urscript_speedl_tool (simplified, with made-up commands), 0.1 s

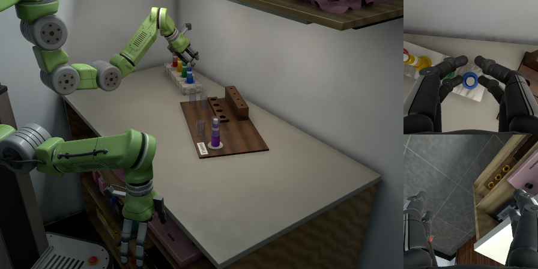R -143 716 724, 0 100 0, 28 0 96, 126, tips 18 -74 147, 18 74 147, -18 74 147, -18 -74 147. L -48 617 1675, 47 80 37, 62 0 -79, 9, tips 18 13 147, 18 -12 147, -18 -20 147, -18 20 147. Base. Camera 1556, 0 51 86, 100 1 0

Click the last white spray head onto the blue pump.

right: speedl(in_tool([0.000, 0.000, 0.000, 0.00, 0.00, 0.00]), a=5)
right: rq_move(0)
right: set_thumb([0.000, 0.000, 0.000])
right: set_index([0.000, 0.000, 0.000])
right: set_middle([0.000, 0.000, 0.000])
right: set_ring([0.000, 0.000, 0.000])
left: speedl(in_tool([-0.014, 0.001, -0.006, 0.00, 0.00, 0.00]), a=5)
left: rq_move(237)
left: set_thumb([0.000, 0.000, 0.000])
left: set_index([0.000, 0.000, 0.000])
left: set_middle([0.000, 0.000, 0.000])
left: set_ring([0.000, 0.000, 0.000])
set_base([0.000, 0.000, 0.00])
